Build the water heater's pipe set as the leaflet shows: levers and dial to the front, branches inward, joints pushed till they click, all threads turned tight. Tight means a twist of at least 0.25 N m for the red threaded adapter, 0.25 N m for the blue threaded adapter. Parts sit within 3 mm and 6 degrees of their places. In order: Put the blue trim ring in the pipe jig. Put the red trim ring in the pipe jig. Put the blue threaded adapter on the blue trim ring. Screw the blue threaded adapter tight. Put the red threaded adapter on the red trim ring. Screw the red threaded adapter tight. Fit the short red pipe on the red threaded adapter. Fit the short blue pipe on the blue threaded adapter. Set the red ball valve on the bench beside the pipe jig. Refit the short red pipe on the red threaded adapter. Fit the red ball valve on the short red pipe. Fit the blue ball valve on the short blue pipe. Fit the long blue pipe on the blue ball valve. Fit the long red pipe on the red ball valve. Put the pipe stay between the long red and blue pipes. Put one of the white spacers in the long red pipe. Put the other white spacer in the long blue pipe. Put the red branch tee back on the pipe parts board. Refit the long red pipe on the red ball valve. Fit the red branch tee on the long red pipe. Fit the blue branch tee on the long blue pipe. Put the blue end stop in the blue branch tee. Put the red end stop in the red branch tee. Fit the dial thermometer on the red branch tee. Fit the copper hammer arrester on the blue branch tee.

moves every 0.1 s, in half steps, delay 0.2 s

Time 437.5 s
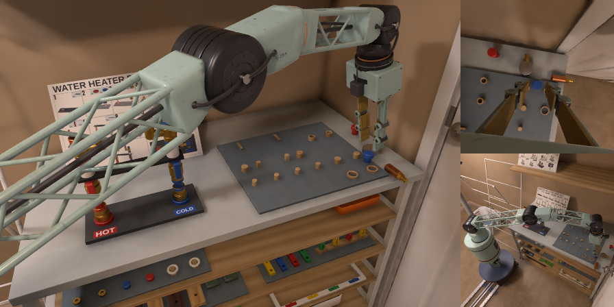C534 R600634463518598508538500407047e495547380

R505526503
R504518502
R504514499
hold
hold
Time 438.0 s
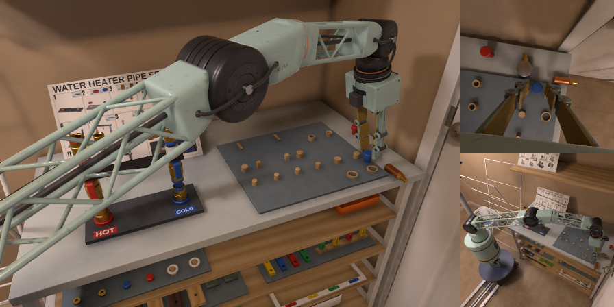C534 R601640463519598507537500407047e496550380

hold
hold
hold
R501500502500500500472
hold
hold
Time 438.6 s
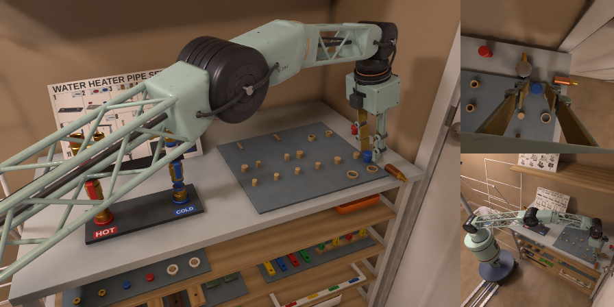C534 R601641463520598507537500407047e496550380

hold
hold
hold
hold
hold
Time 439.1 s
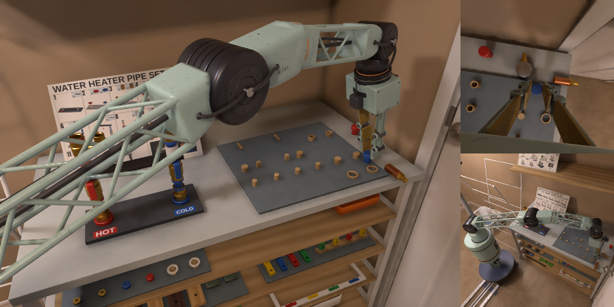C534 R601641464520598507537500407030e496551380

R499486498
R496470498
R480454496
R464450492
R446444483
R435444480
R424446479
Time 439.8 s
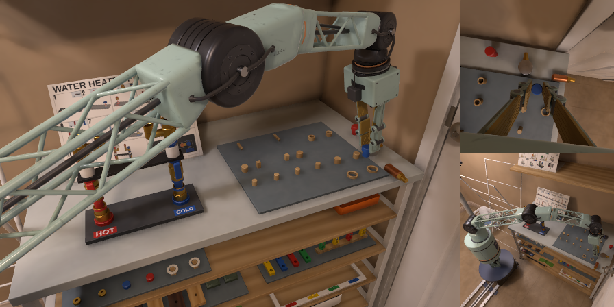C534 R597631462520598508537500407030e490532378

R414442477498500504500
R408440473
R407442472
R407446475
R407448475
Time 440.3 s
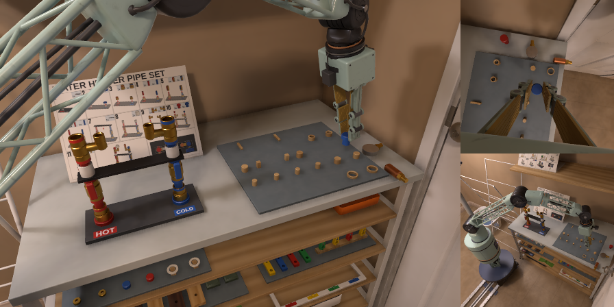C534 R575617456522597509537501407030e473499370

R407448475497502505500
R406450473
R406450473
R407452472
R406452473
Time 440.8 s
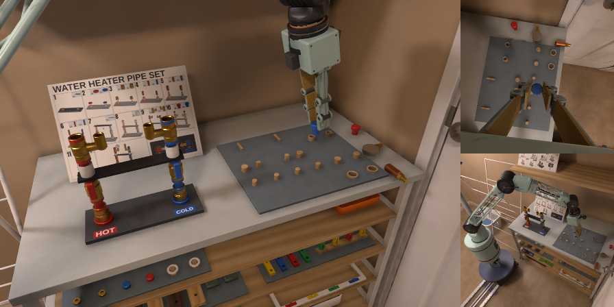C534 R550604449521597509536501407030e455476361

R404452475
R404454475
R404454475497502505500
R406456473
R406456473
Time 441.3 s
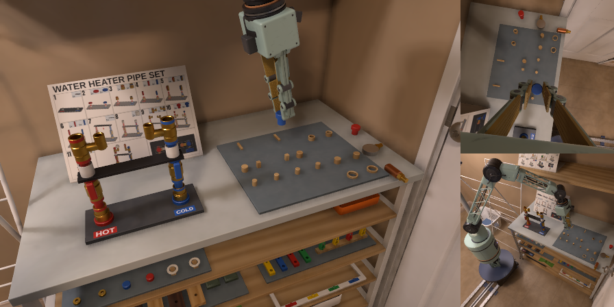C534 R525591442521597509536501407030e436459351

R404458475
R403456476
R401458474
R403460473
R403462473495502504500
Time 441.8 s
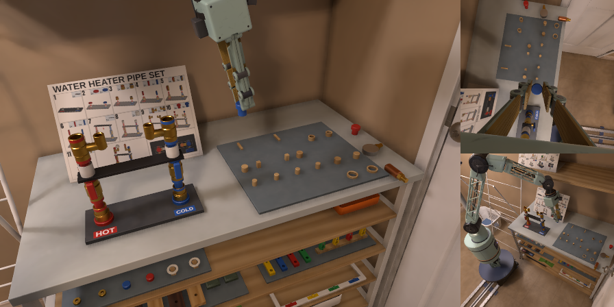C534 R497579434521597509535501407030e418446339

R400464473
R401468474
R408474476
R421484481
R437496485
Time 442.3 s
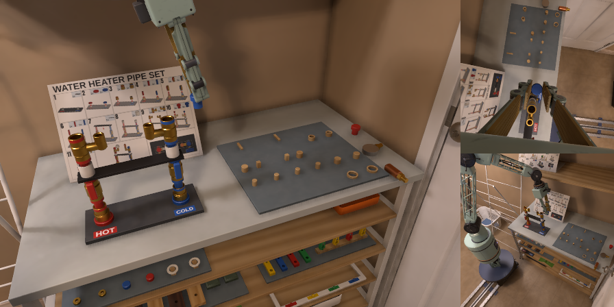C534 R474571427522597508535500406030e402438326

R460506490
R480516496
R493514501
R500508503
hold
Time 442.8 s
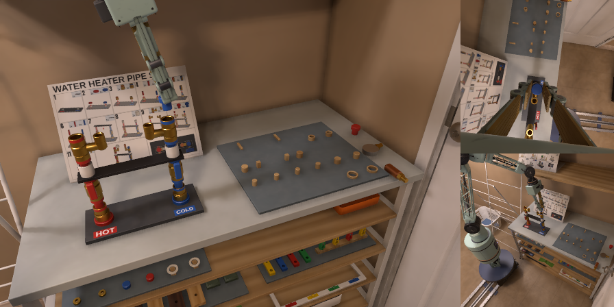C534 R462572424520598507535500406030e398436323

hold
R500502500
R500508500
R498516501501500502500
R498518501
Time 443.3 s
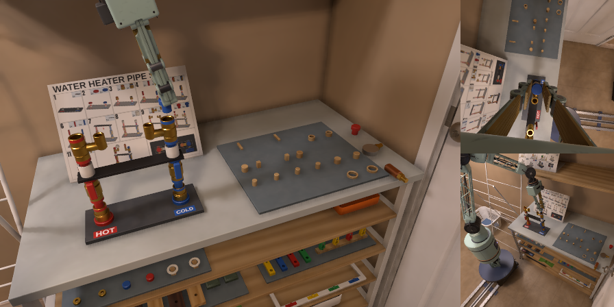C534 R462572424520598507535500406030e399437324

R500516500
R500512500
R500510500
R500508500
R500508500
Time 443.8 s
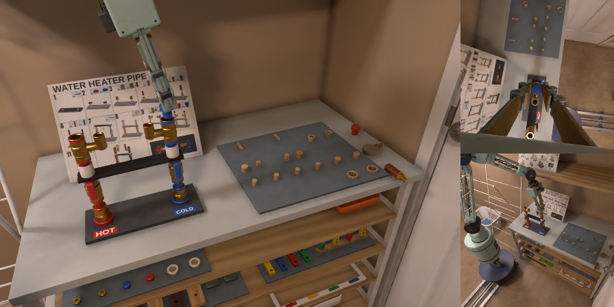C534 R461576424519598507535500406030e400437325

hold
hold
hold
hold
R501508502
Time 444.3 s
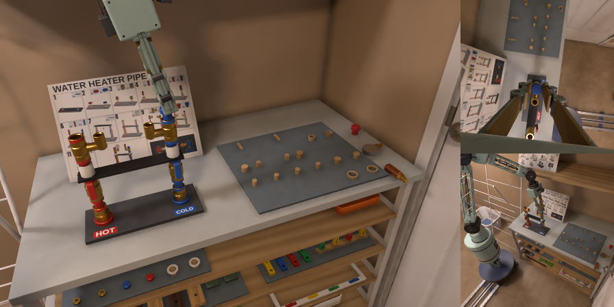C534 R461578424519598507535500406030e400437326

R500514500
R500518500
R500514500
R501516502
R501518502502500499500
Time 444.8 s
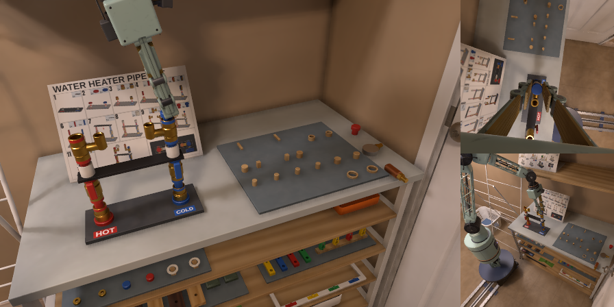C534 R461581424519598507535500406030e400438327

R501522502
R501528502
hold
hold
R501516502
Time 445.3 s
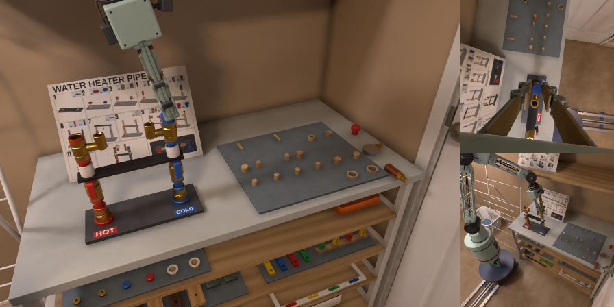C534 R461581424519598507535500406030e401438328

R500504500
R500498500
R500494500
hold
hold
R500494503501500502513
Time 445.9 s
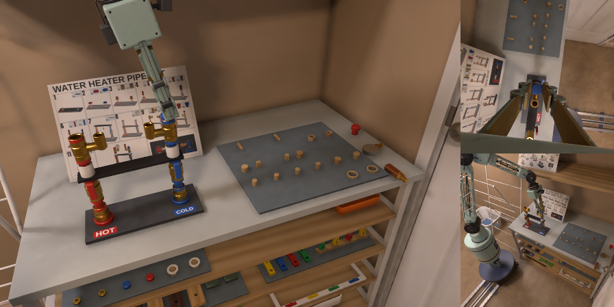C534 R461581424519598507535500406030e400438327

hold
hold
hold
hold
hold
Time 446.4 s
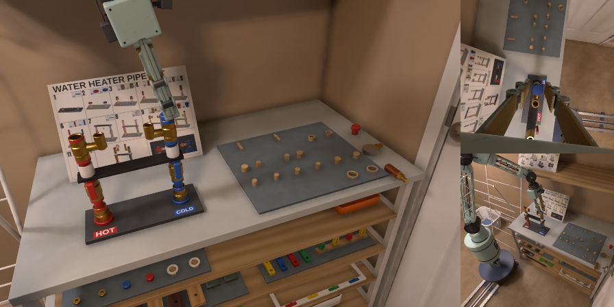C534 R461580425519598508535501406043e400438327

R499492498
R495476497
R499466496
R510468494
R537484494
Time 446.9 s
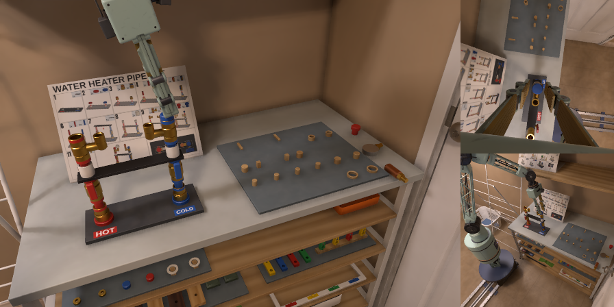C534 R461576424519598508535501406043e399437325

R566496493500500497500
R590512497502498496504
R602520502503496495500
R611526510503494492500
R611532515504494489500
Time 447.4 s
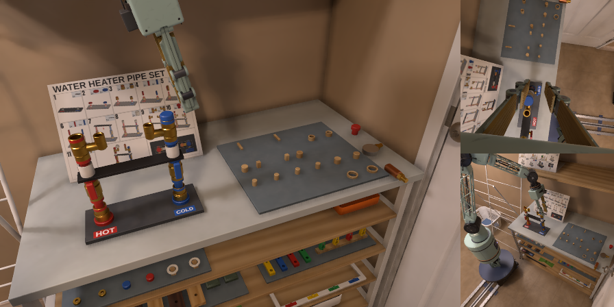C534 R478576423520598509536502407047e406439327

R609534522505494488500
R607536526505494488500
R607534532505494488500
R605538536507496486500
R602538539507496486500
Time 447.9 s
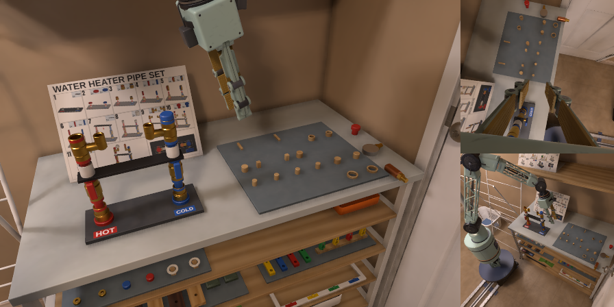C534 R507585429525596513541502409047e422446337

R600540543507494486500
R597542548507494486500
R595540552507494486500
R595540555508494488500
R592542558508494488500
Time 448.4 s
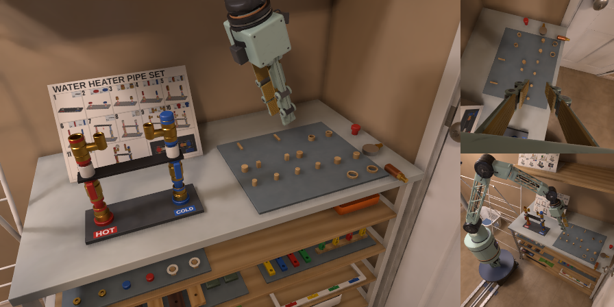C534 R535596442532593518546501411047e438458348

R589542560509494487500
R587542565508494485500
R586542569507494486500
R583542571508494488500
R581542573509494487500
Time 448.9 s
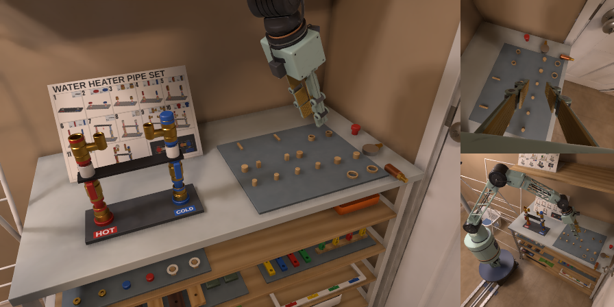C534 R556606456536590523551501414047e454474360

R578542575509494487500
R576544579509492487500
R575544581509494487500
R572544583509494487500
R569544586509494487500
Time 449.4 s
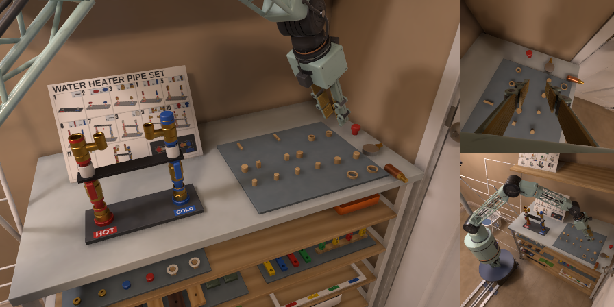C534 R578618477542586529556501417047e467496373

R567544587508494488500
R563546585508494488500
R556546581508496488500
R547542570
R536532554506498492500
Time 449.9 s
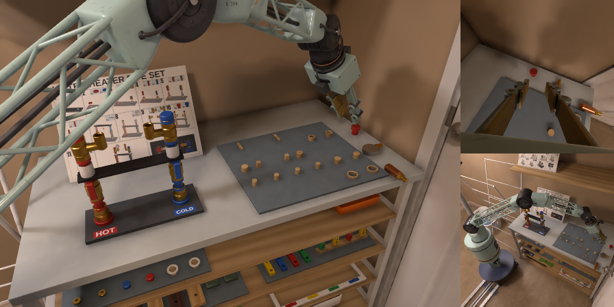C534 R593628496545583533559500419047e478524386

R524526534
R513516518
R504508510
hold
hold
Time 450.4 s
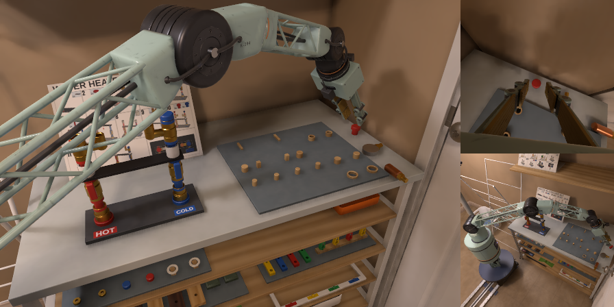C534 R599634504547581535560500420047e481539390

hold
R507510505
R515520511
R517530514
R516530515
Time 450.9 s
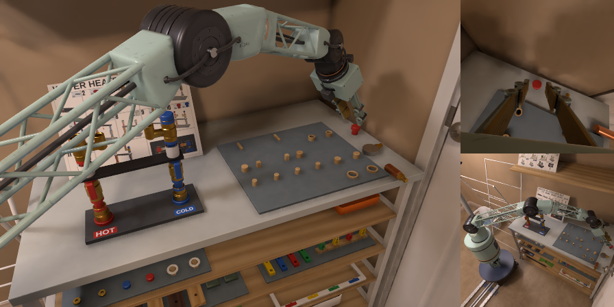C534 R600636505547581535560500420047e482541391

R513524512
R515522511
R509516508
R508512506
hold
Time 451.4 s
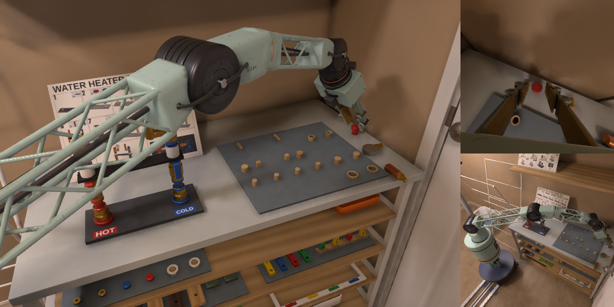C534 R604642508547581535560500420047e484554393

hold
hold
hold
hold
R500502500502500499472
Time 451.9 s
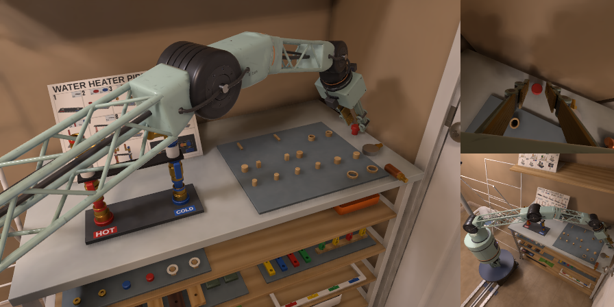C534 R604642508547581536560500420047e485555393

hold
R500500500
hold
hold
hold
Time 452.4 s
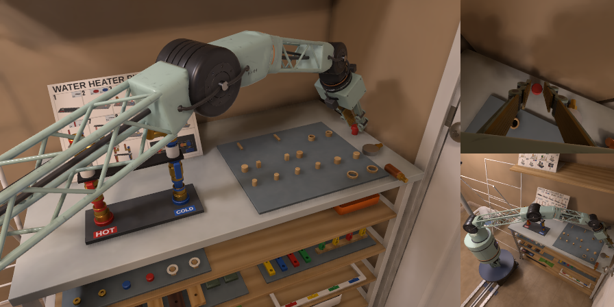C534 R604642508548580536560501420031e484554393

hold
hold
R500486500
R497470497
R486456483500502503500
R475450468501504504500
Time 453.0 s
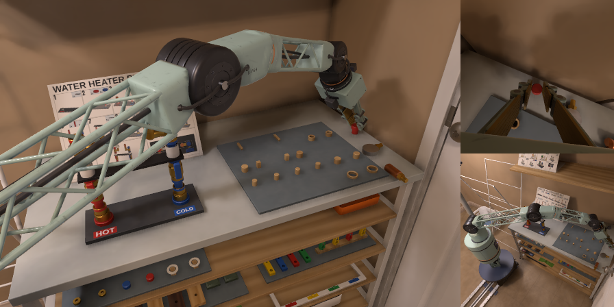C534 R604640508548580536560501420030e484551393

R460444450504510510500
R449440438504518520500
R443438431506528529500
R437440427507536536500
R434442427507540539500
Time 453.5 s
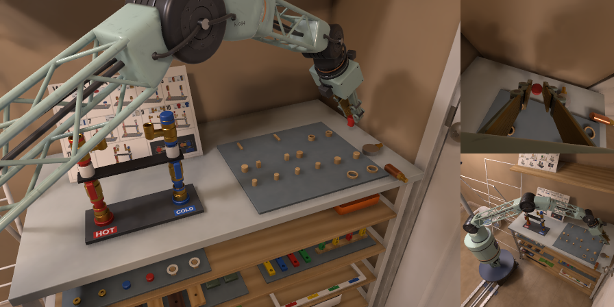C534 R593625496545582536548512413030e478521384

R431444430507544539500
R430446431506546540500
R427446431503546540500
R426448432501546538500
R424448433501546538500
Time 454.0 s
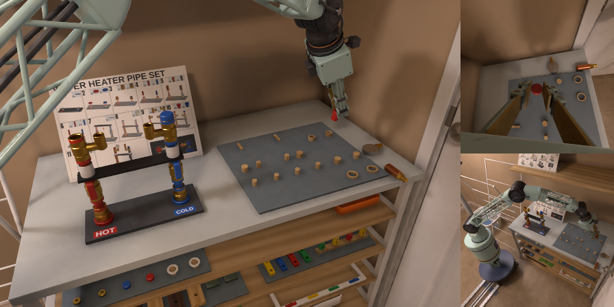C534 R575611477532590530505530405030e469497372

R423450435500548537500
R421450436497548537500
R418452439496550535500
R416454440495550534500
R415454441492548533500
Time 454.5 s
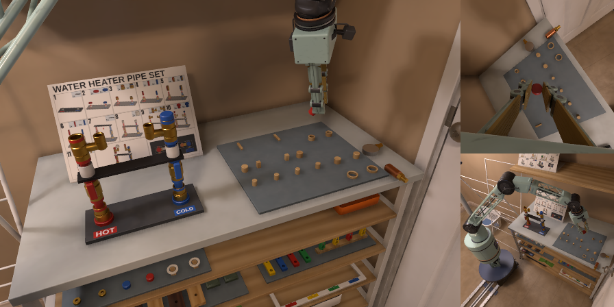C534 R554598460517596523456528415030e460480362

R413454443492548533500
R412456444491550532500
R410456445488550532500
R409458447486548530500
R407460448484548530500
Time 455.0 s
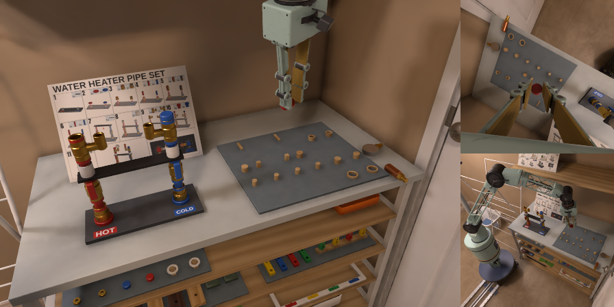C534 R531586445502599515418511444030e450467352

R406460449482550528500
R406462452482550528500
R404462453481548527500
R403464455480548525500
R401466456477548525500
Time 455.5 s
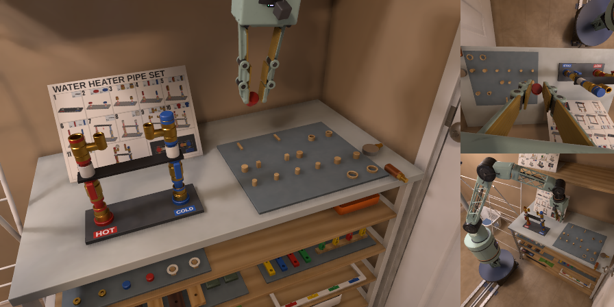C534 R507576431486599507402488486030e440457344

R400466457476548524500
R398468461474548522500
R396470463474548522500
R396474465471546522500
R395474467470546520500
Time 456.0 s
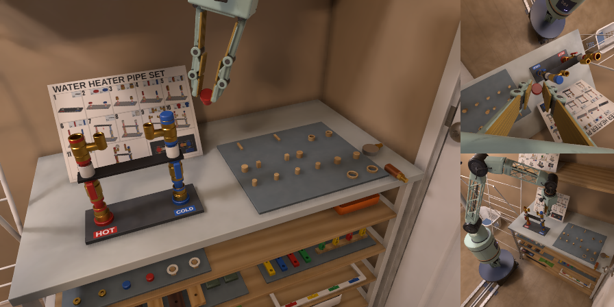C534 R480568420472596498409474533030e429450338

R393478471469544519500
R392480469468544517500
R391484475466544519500
R388486478465544517500
R389492482465540514500
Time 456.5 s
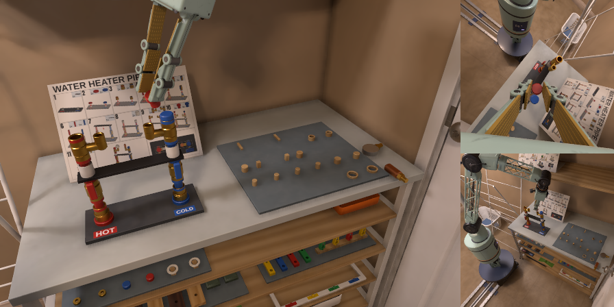C534 R452563411457590489435478573030e420445334

R389496485466536513500
R392504488472530511500
R397514491478522508500
R415526497487514506500
R438534501493508504500
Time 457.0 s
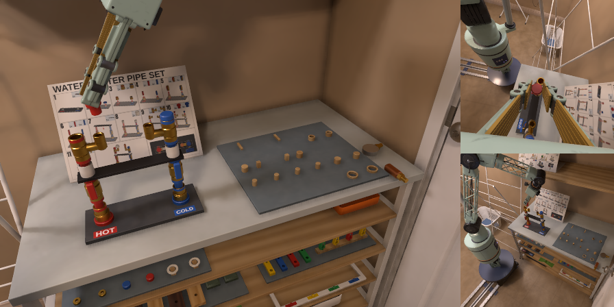C534 R423564407447583481462497592030e411442334

R466534503495504504500
R485528505500502503500
R498516504
hold
R501500502
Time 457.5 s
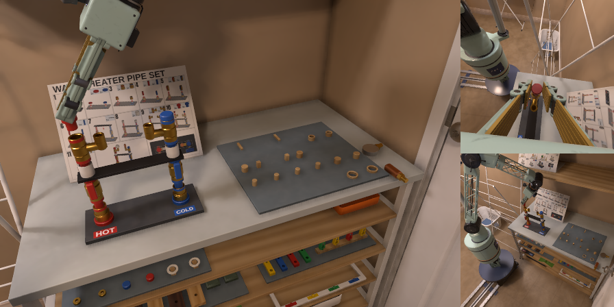C534 R414572407444581479465500594030e410443337

hold
hold
R498508501
R498516501
R500518503
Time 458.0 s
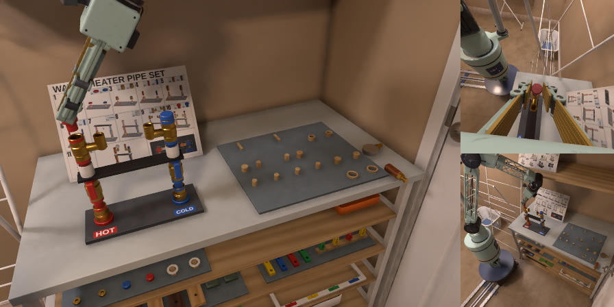C534 R414572407445581480465500594030e410443337

R500514500
R500510500
R500508500
R502508499
R500508500
